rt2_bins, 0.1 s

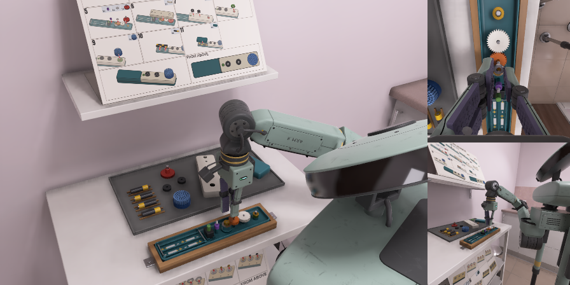R 490 -89 945, 0 0 -100, -94 34 0, 13. Base. Camera 38 475 1611, 56 -62 -55, -73 -68 1

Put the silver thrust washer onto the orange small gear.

0 128 128 126 128 128 128 237 128 128 128
